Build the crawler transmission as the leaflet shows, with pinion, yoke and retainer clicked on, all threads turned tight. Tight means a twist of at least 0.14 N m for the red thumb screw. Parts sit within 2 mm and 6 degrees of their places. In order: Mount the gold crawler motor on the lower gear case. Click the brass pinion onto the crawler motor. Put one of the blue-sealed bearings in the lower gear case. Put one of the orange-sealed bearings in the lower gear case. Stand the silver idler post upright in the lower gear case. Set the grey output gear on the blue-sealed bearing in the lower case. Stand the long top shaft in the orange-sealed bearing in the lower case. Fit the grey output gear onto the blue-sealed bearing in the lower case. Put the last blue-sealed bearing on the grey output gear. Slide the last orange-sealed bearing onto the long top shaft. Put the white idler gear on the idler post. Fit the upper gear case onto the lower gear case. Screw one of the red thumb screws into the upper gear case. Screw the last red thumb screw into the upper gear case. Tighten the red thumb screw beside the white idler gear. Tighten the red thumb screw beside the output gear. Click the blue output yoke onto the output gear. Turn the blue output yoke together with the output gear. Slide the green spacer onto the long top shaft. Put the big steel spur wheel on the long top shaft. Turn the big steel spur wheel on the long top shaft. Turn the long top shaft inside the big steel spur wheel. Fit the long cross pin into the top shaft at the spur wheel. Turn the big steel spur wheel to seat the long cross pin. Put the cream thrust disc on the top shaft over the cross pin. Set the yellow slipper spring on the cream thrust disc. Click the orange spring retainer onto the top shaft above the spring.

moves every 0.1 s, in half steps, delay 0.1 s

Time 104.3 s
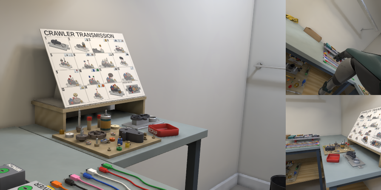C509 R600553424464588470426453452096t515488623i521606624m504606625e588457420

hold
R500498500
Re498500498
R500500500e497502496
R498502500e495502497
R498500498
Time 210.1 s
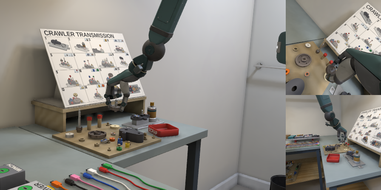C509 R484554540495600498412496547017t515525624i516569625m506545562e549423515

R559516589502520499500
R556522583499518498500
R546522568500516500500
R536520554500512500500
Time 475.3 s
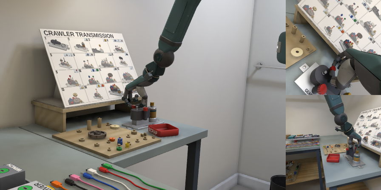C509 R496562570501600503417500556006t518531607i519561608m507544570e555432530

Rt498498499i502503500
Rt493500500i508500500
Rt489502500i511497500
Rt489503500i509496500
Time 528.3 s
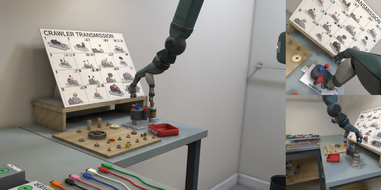C509 R500549562494600497424497565074t515504625i524592626m506593625e559418526

R441500411502474499500t500502500i500497500m500495500
R439504408504474498500i500497500m500495500
R439506408502474499500i500497500m500496500
R439508408501474497500t500499500i500501500m500499500
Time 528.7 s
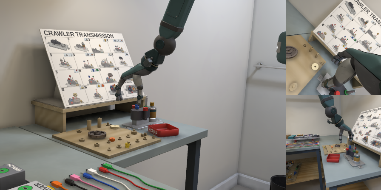C509 R488549545495600498413497549069t515505625i524589626m507589625e553419517

R439512408501476497500t500504500i500499500m500497500
R442522409502476499500t500499500i500501500m500499500
R445534414502478499500t500503500i500499500m500498500
R449542423502480499500t500499500i500501500
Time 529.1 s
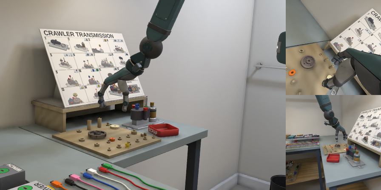C509 R476554527498600499406498534067t515506625i524590626m507587625e546425508

R457546432502482499500t500504500i500499500m500498500
R467542447503486501500t500499500i500498500m500501500
R477532462501490502500t500501500i500500499m500499500
R487520475t500498500i500499500m500502500
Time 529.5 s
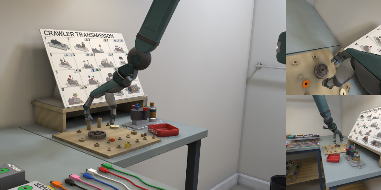C509 R469562516498600501403498524065t515507625i523588626m507586625e541433502

R492512486500498500500m500501500
R496506493i500499500
hold
R500500500500500500500
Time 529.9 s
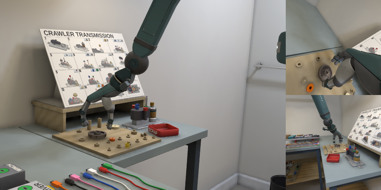C509 R468564514498600501403498523066t515506625i523588625m507587625e540435501

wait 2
R500512500
R499522498
R499530498
R500526500
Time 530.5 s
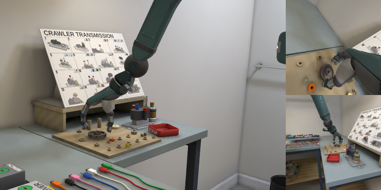C509 R468568514498600500403498523066t515506625i523588625m507587625e539438501

R501522502
R500514500
R500508500
R500502500
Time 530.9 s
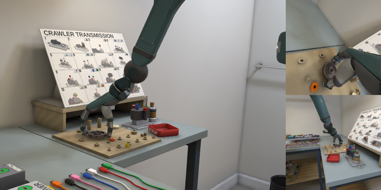C509 R468571514498600500403498523066t515506625i523588625m507587625e538442501

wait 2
Rt500503500i500495500m500495500
hold
Ri500495500m500495500
Rt500503500i500495500m500495500
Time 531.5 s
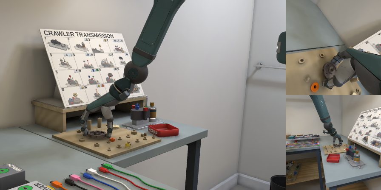C509 R468571514498600500403498523060t515508625i523583625m507583625e538442502

Ri500495500m500495500
Ri500495500m500495500
Rt500503500i500495500m500499500
Ri500499500m500498500
Rt500509499i500496500m500495499
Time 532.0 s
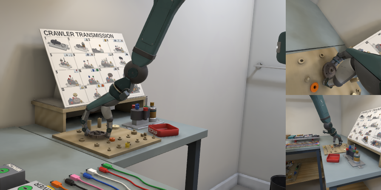C509 R468571514498600500403498523052t515512625i524578626m507579626e538442502

Rt501516498i499493499m500492498
R500494500t501516498i499492499m500491498
R500484500t501518497i499489498m500489497
R500474500
R502472499
R500478500i499491499
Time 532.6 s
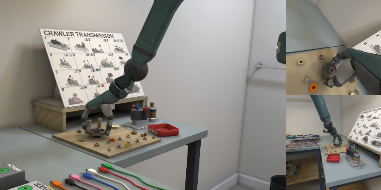C509 R468568514498600500403498523050t516512624i524577625m507577625e539438501

R500488500
hold
hold
R505480509500502500500
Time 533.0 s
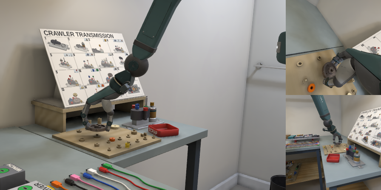C509 R468566514498600500403498523050t516512624i524577625m507577625e539437501

R511460517500504500500
R518438529500506500500
R524424537500508500500
R528416544500510500500
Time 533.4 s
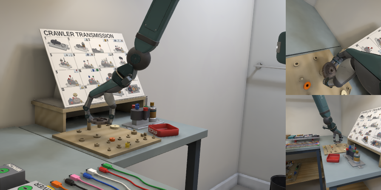C509 R470557518498600500403498526050t516512624i524577625m507577625e544426503

R535418552500510500500
R541430564500514500500
R550446576499516498500
R554464584499518498500
